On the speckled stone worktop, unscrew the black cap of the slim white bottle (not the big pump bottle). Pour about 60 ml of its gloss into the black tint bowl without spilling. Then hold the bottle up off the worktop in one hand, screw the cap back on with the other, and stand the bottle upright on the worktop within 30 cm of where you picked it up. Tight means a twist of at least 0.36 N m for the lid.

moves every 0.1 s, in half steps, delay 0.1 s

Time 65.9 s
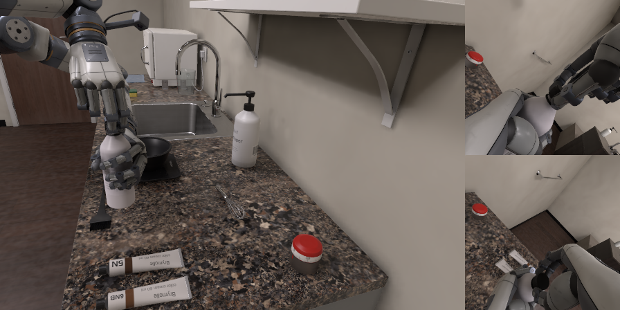C527 R452553374500600500554500416017t515531623i524564624m503564624r490540563l479539557e401504338 L447570364468510406405497531009t519462619i528441622m504435622r488431622l475427608e411553476

Rt508547471i496476490m502475487r500500497l500500498 L500500500i492520492l500505500
Rt506541477i496477491m504481491r500500497l500500498
R502500501501492498500t503535483i495481493m500484493l500500498 L498500499501502498500
R502498501500480500500t501528489i493485495m499486495r500501497l500501498 L498502499500508500500t505464480i498519493
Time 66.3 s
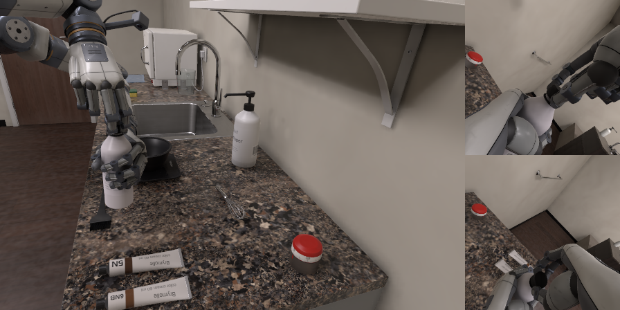C527 R452553373500600500554500416017t517532623i528564625m508564624r490540559l479540554e401504338 L447570364468510406405498532009t519461619i521441622m504435622r488431622l474430608e411553476

R499496502500460500500t501520493i495488496m498489496l500501498 L498500499498518499500
R499496502500442500500t499511497i496491498m500493498r500501498l500501498e488490444 L497500501500524500500
R500498500502426501500t499507498i497493498m501495498r499501498 L498500504502530501500
R499498502502418501500t498504499i498494498m501496498l500501499 L496500503502536501500
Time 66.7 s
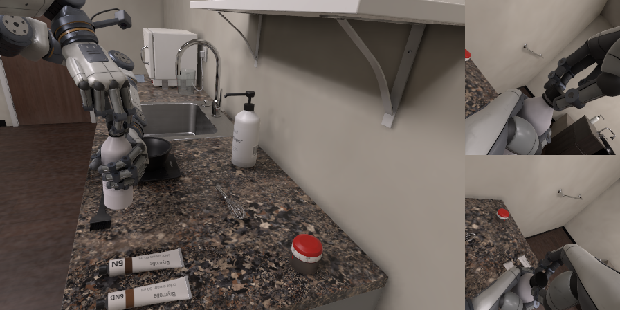C527 R452552373500600500580500440019t517532623i525567626m505564625r491541557l478541551e400503331 L446569364455510411411499545009t518461619i518441621m504435622r488431622l474431608e417547475

R498498504500414500500t498504499r499502499 L496500503502538501500t505464480i502518495l499502500
R496498503500410500500t499508498i498491498m501493498e475514431 L496502503501538503500
R496498503502412501500t501515495i497488496m501489496r500501501l500500501 L495502502503538504500i501519494
R498498504502412501500t502522492i497485495m500486494 L495500502504540502500i500521492
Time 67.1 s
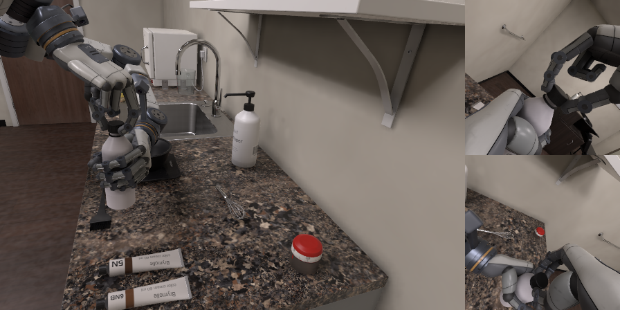C527 R452552373499600499600501499020t515531624i524566625m506566626r490543556l478542551e396505315 L444570366433510427426499568009t516461619i520440623m504435622r488431622l474429608e424542470

R497496505503410499500 L498500504502540501500
R497498505503410499500t503521493i498487496m500487495r500500499l501500499 L498500504502540501500
R498500504502412501500m501488496 L496498503504540502500t507464480i495517494
R498498504502412501500t503520493m501489496 L497498501504540502500
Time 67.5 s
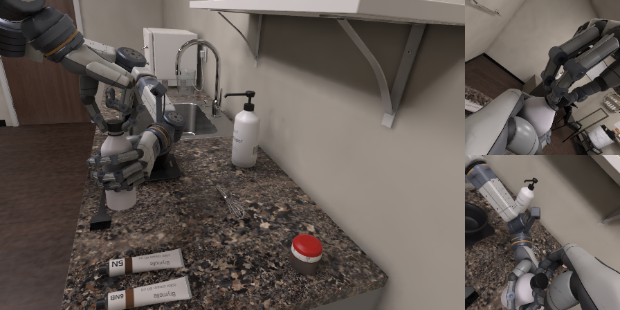C527 R452552373500600499579501561018t514531624i524565625m505564625r490543556l478542551e392513306 L442570368414511449449499586008t517462619i526443622m504435622r488431622l476426608e431542462

R497500505502410501500t503519493i497489496m501490496 L497498501502540501500
R496500507502412501500t503517494i498491497m501492496 L499498502502538501500
R495498509502412501500t503516495i498493498m501493497 L499498502502538501500
R494498508502416501500i499494498m500495498e532492568 L499498502502538501500
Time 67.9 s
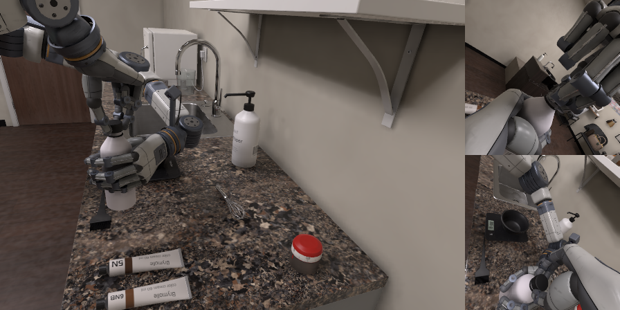C527 R452552372500600499526501596019t514528624i524563624m506563624r490543556l478542551e396520311 L441570370404511475475499597009t517462619i524442622m504435622r488431622l475427608e436543451

R494500508501426503500t504519494m500495498e526478572 L499498502504534502500
R496500507501442503500t504520494e517474567 L498496499504526502500
R496498507502460501500t503522493m500494498e512478551 L499496497502518501500
R495498509502474501500t503525492i498493498m500494498e506486537 L500496496502512501500
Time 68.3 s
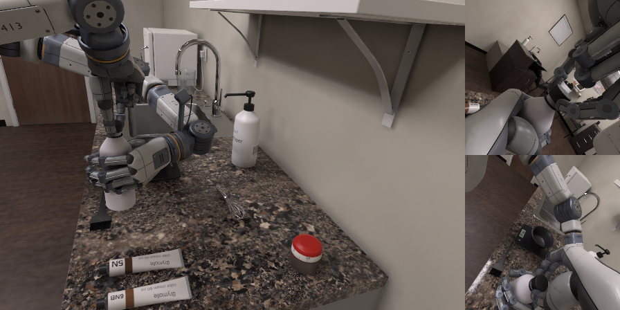C527 R452552372500600499478501598020t516527624i523562624m506562624r490543556l478542551e402517325 L440570372401511496496498600009t517462619i524442622m504435622r488431622l475427608e440544438

R495498509e506492523 L500498496l497505500
R496496507t502524493e501494507 L500498496504504502500
R496490507502498501500t501523493i499493498e500490504
R496486507t501521493i499494498m500495498e501488507
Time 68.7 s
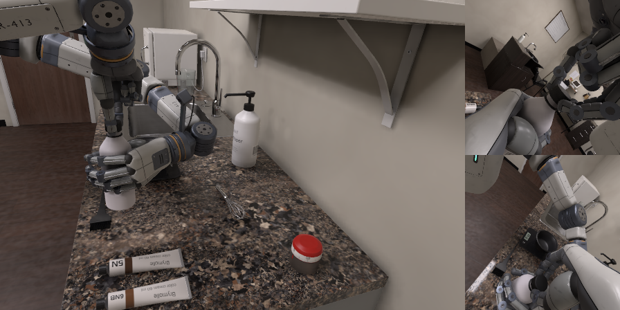C527 R452551372500600499471501596020t516528624i523563625m506562624r490543556l478542551e402514330 L440570372401510499499498600009t517462619i523442622m504435622r488431622l474427608e440544435

R496482507t500519494m500496499e499488506
R496478507t500517495i499495498m500497499
R496474507t500516496
R499476502t500511498i500495499m501496499 L501498498
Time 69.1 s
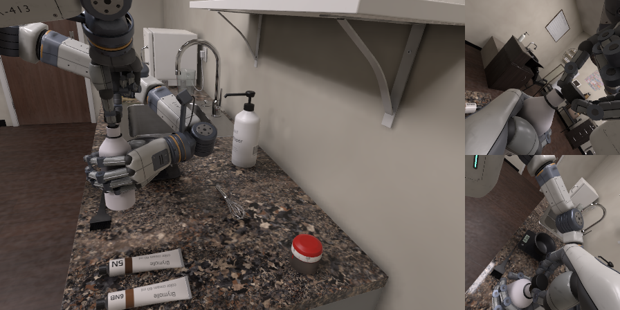C527 R452546373500600500470500595020t516530624i523565625m506564625r490543556l478542551e402511331 L440570372401510500500497600009t518462619i523441622m504435622r488431622l474428608e440544434

R499484502t500512497i499494499m501495498
R500490500t500513496m500494498
Rt500512497m500495498
R500498500t500510497i499494498
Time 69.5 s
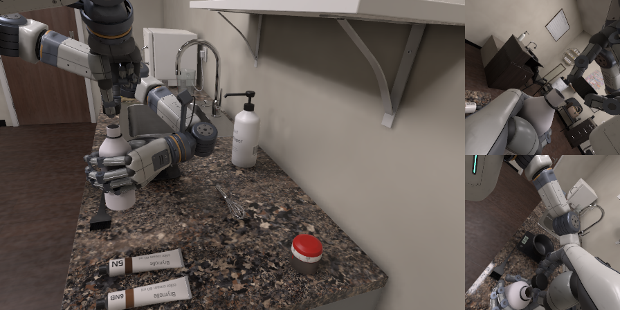C527 R452544374500600500470500595020t516530624i523565625m506565626r490543556l478542551e402510332 L441570372400510500500497600009t518462619i523441622m504435622r488431622l474428608e440544434

Rt499509497
Rt499508498i499495499m500496499
Rt500510497m500496498 L499500502498500499500
Rt501514496i499494498m500494498 L502502510498496495500
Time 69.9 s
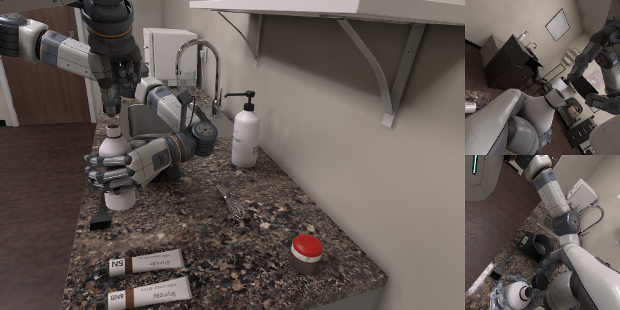C527 R452544374500600500470500595021t515529624i523565625m506565626r490543556l478542551e402510333 L441570372400510500500497600009t518462619i523441622m504435622r488431622l474428608e440544434

Rt501513497 L506502523498490490500
L510504546498482483500
Rt501514496i499493498 L513508567495476475500
L515512584494470468500
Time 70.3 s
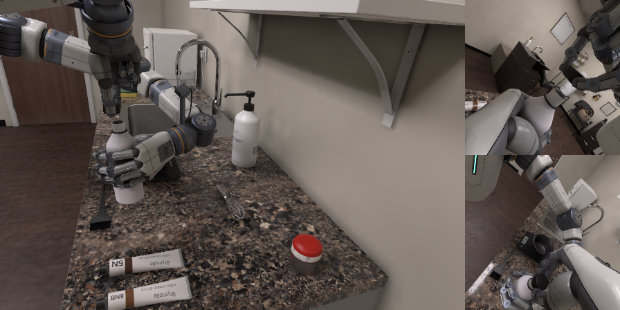C527 R452544374500600500470500595020t515529624i523565625m507565626r490543556l478542551e402510333 L442571379402520490490500599009t518462619i523441622m504435622r488431622l474428608e439542443

L517512594493466465500
Rt501512496 L518512597494464463500
L517514599494462463500
L516514600494462463500
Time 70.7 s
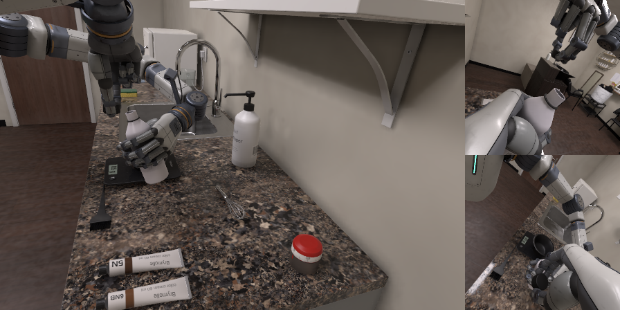C527 R452544374500600500470500595020t515530624i524565625m507565626r490543556l478542551e402510333 L446575398417543464465511593009t518462619i523441622m504435622r488431622l474428608e429536467

Rt501513496m500493497 L515514598494464463500
Rt501516496i499492498m500492497 L514514595494464463500
Ri499491498 L514516599494464463500
Rt502517495 L512516594494466463500
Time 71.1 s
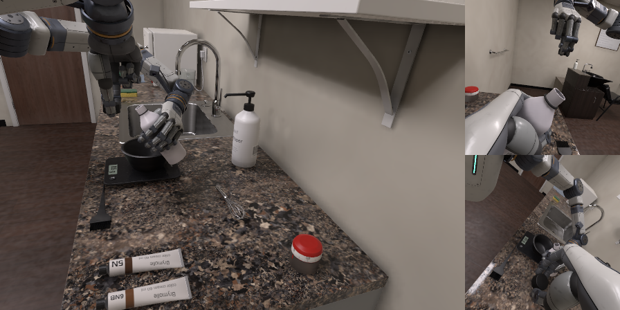C527 R452544374500600500470500595020t515530624i524564625m507565625r490543556l478542551e402510333 L451579419445560441445528579009t518462619i523441622m504435622r488431622l474428608e413528483

Rt502516495 L512518594495466461500
Rt501513496i498493498m500493498 L511520591495466461500
Rt501511497i498494498m500494498 L512520587496468460500
Rt501510497m500495498 L512520581498470456500
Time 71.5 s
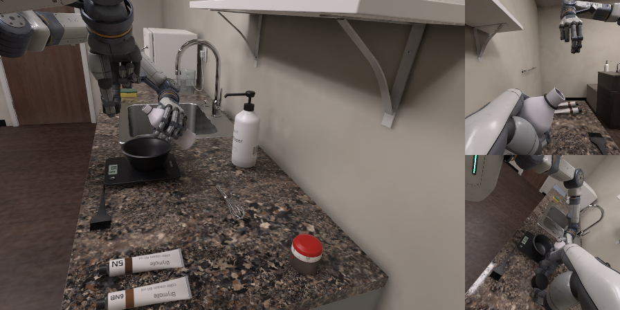C527 R452544374500600500470500595020t515530624i524564625m507565626r490543556l478542551e402510333 L455583438481567428437548561009t518462619i523441622m504435622r488431622l474428608e404521489

Rt501509497i499495498 L510520573501472454500
Rt500509498m500496499 L508520558506478454500
Rt501512497m500495498 L509520543509484455500l500504500
Rt501517496i499492498m499493498 L508518524513492462500
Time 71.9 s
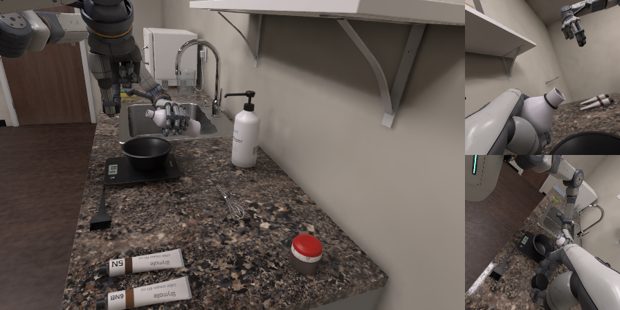C527 R452544374500600500470500595021t515529624i523564625m507565626r490543556l478542551e402510333 L459588453519568429446568550009t518462619i523441622m504435622r488431622l474429608e402520489

Rt501517495m499492497 L504516509516498465500
Rt501516495 L502512501516502470500
Rt501514496m500493497 L502510501513502475500t505458472i496526488m500505499r500503500l498504501
Rt500512497i498493498 L502508501510500480500
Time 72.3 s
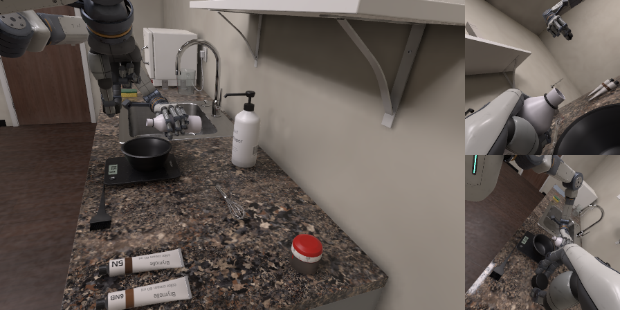C527 R452544374500600500470500595020t516530624i524565625m506565626r490543556l478542551e402510333 L460591456537568436463574556009t518462619i523441622m504435621r488431622l474429608e404522489

Rt500511497m500494498 L502506501508500484500r500504500
Rt500510497 L500504500505500489500
Ri499494498m500495498 L500502500503500495500
hold
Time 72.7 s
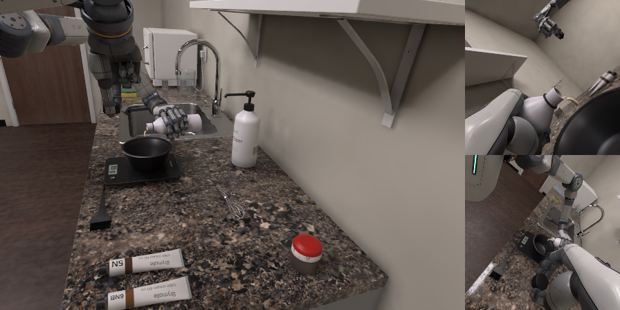C527 R452544374500600500470500595020t516529624i523565625m506564625r490543556l478542551e402510333 L461593456544566440470574560004t517460618i522443620m504440621r488435622l473428609e404523488

Rt500511497
Rt500513496i499493498m500494498
Rt500515496
hold
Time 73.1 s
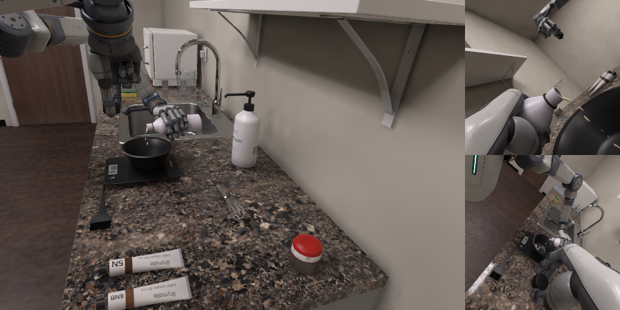C527 R452544374500600500470500595020t515529624i523565625m506564625r490543556l478542551e402510333 L461593456545566440471574560004t517460618i522443620m504440621r488435622l473428609e404524488

Ri499492498m500493498
hold
hold
Rt501513496i499493498m500494497
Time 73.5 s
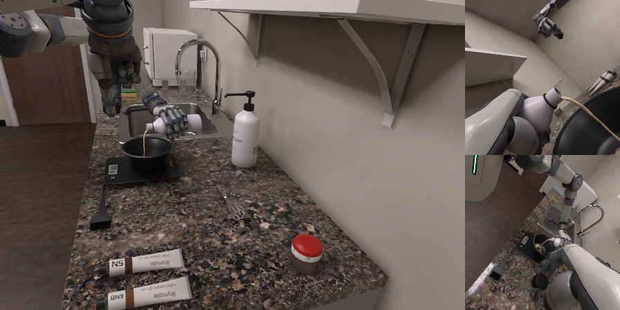C527 R452544374500600500470500595020t515530624i523565625m506565626r490543556l478542551e402510333 L461593456545566440471574560004t517460618i522443620m504440621r488435622l473428609e404524488

Rt501511497i499494498
Rm501495498
hold
Rt500513496m500494498
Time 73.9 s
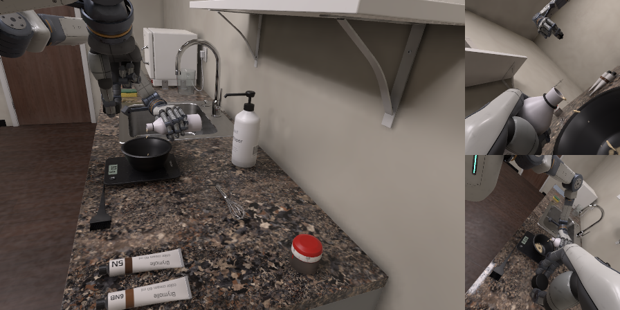C527 R452544374500600500470500595020t515529624i523565625m507565625r490543556l478542551e402510333 L461593456545566440471574560004t517460618i522443620m504440621r488435622l473428609e404524488

Ri499493498
hold
Rt501513496
Rt501514496m500493498
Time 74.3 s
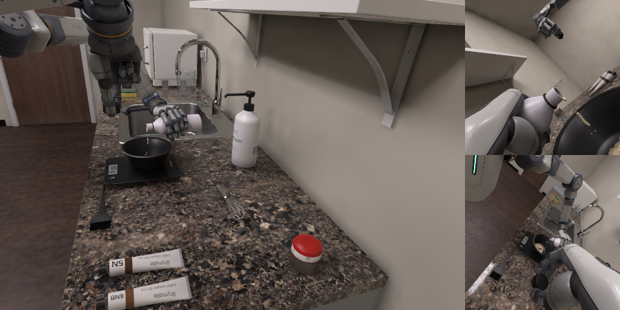C527 R452544374500600500470500595020t515530624i524565625m506565625r490543556l478542551e402510333 L461593456545566440471574560004t517460618i522443620m504440621r488435622l473428609e404524488

Ri499492498
Rt501515496
Rt501514496m500493497 L500500500501500498500
L500500500502500496500
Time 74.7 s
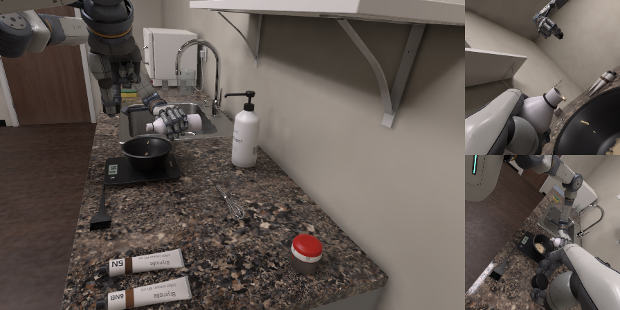C527 R452544374500600500470500595020t515530624i524564625m506565626r490543556l478542551e402510333 L461593456545566440471574560004t517460618i522443620m504440621r488435622l473428609e404524488

Rt501513496i498493498 L500500500504500497500
L500498500505500496500
Rt501512497m500494498 L500498500503500495500
L500498500503500495500
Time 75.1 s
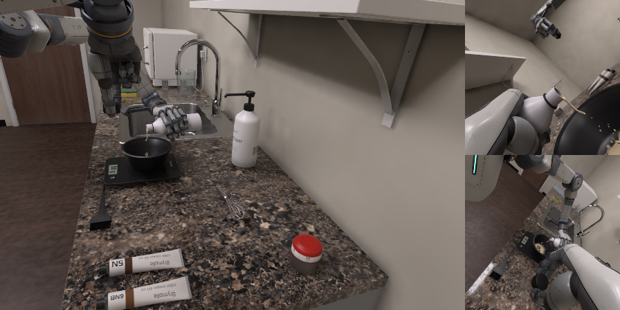C527 R452544374500600500470500595020t515529624i523564625m506564625r490543556l478542551e402510333 L461593456547566441473574562004t517460618i522443620m504440621r488435622l473428609e404523488

Rt501514496 L500500500503500495500
L500500500503500495500
L500500500
hold
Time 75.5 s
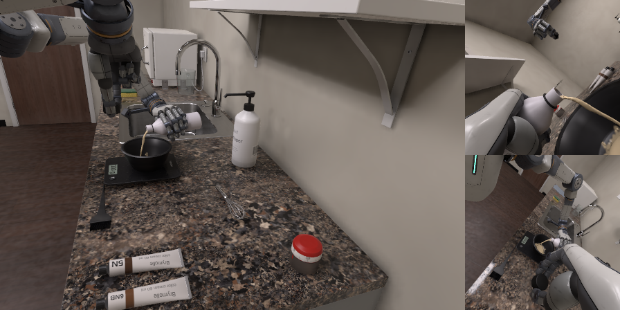C527 R452544374500600500470500595020t515529624i523565625m506565625r490543556l478542551e402510333 L461593456549565442476574563004t517460618i522443620m504440621r488435622l473428609e404523488

hold
hold
hold
hold
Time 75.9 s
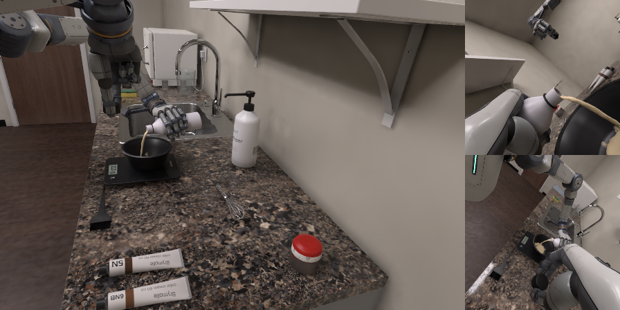C527 R452544374500600500470500595020t515529624i523565625m506565625r490543556l478542551e402510333 L461593456549565442476574563004t517460618i522443620m504440621r488435622l473428609e404523488

hold
hold
hold
hold
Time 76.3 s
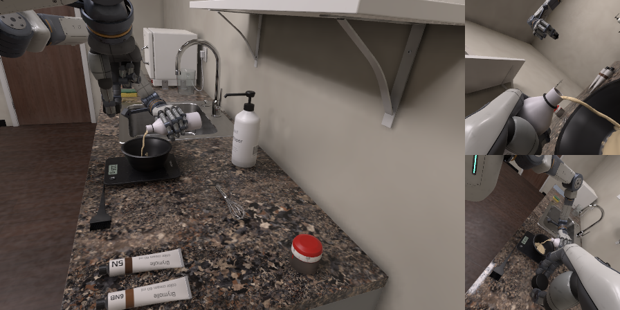C527 R452544374500600500470500595020t515529624i523565625m506565625r490543556l478542551e402510333 L461593456549565442476574563004t517460618i522443620m504440621r488435622l473428609e404523488

hold
hold
hold
hold
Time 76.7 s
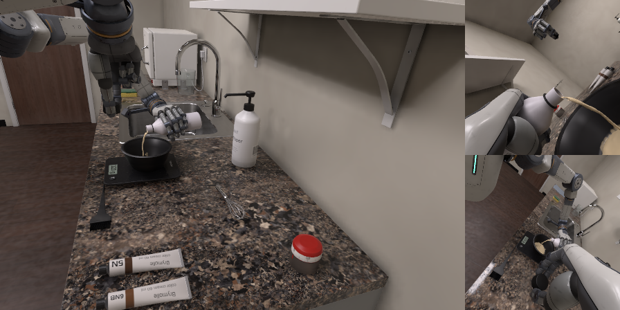C527 R452544374500600500470500595020t515529624i523565625m506565625r490543556l478542551e402510333 L461593456549565442476574563004t517460618i522443620m504440621r488435622l473428609e404523488

hold
hold
hold
hold
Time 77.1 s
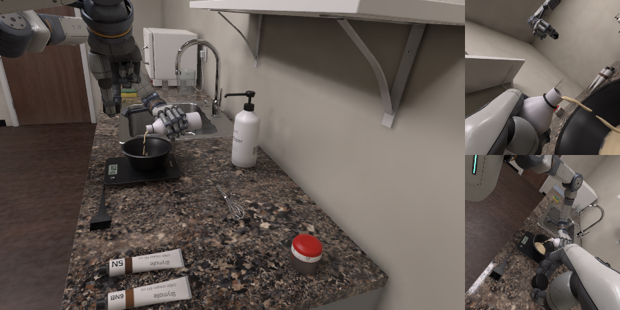C527 R452544374500600500470500595020t515529624i523565625m506565625r490543556l478542551e402510333 L461593456549565442476574563004t517460618i522443620m504440621r488435622l473428609e404523488

hold
hold
hold
hold
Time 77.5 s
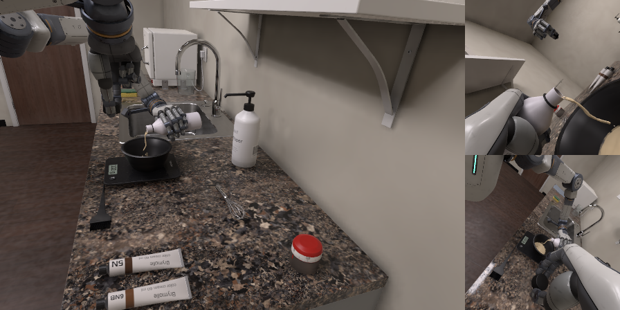C527 R452544374500600500470500595020t515529624i523565625m506565625r490543556l478542551e402510333 L461593456549565442476574563004t517460618i522443620m504440621r488435622l473428609e404523488

hold
hold
hold
hold
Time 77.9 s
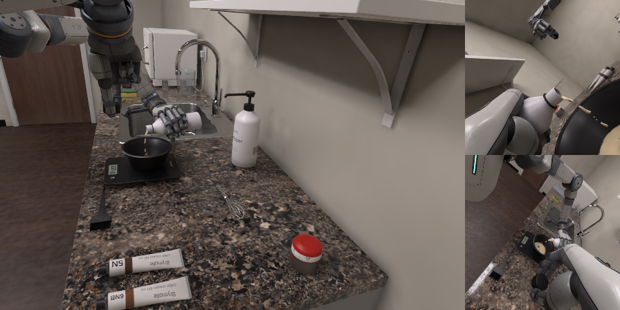C527 R452544374500600500470500595020t515529624i523565625m506565625r490543556l478542551e402510333 L461593456549565442476574563004t517460618i522443620m504440621r488435622l473428609e404523488

hold
hold
hold
hold
